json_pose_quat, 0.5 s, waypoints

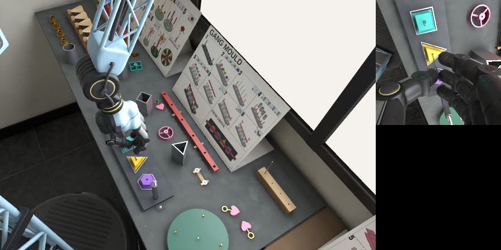R 251 -283 144, 5 -17 -98, 48 -86 17, 0, tips 0 -12 175, 30 8 177, 0 10 178, -30 8 177. Camera -172 -514 905, 57 9 -82, 23 -97 6
{"arm": {"position": [0.251, -0.283, 0.144], "rotation": [0.087, 0.964, 0.250, 0.003], "gripper": 0.000, "thumb": [0.000, -0.012, 0.175], "index": [0.030, 0.008, 0.177], "middle": [0.000, 0.010, 0.178], "ring": [-0.030, 0.008, 0.177]}}

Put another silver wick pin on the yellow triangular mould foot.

{"arm": {"position": [0.251, -0.283, 0.130], "thumb": [0.000, -0.008, 0.174], "middle": [0.000, 0.005, 0.176], "ring": [-0.030, 0.009, 0.177]}}
